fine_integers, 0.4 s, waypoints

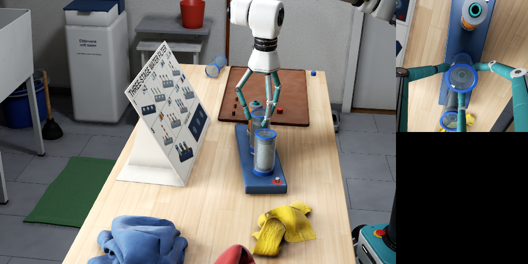R 597 71 958, 0 0 -100, -88 47 -1, 50, tips 0 -32 199, 28 15 199, -27 15 199. Base. Camera 1021 1439 1642, -16 -88 -46, -98 18 0
59690,7127,95844,-16148,26928,-97,5000,0,-3208,19888,2758,1548,19894,-2672,1466,19907,0,0,0

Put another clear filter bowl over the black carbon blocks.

59720,7084,95670,98,31443,-78,3541,0,-1748,19566,1028,655,19427,-970,388,19439,-7,-7,1
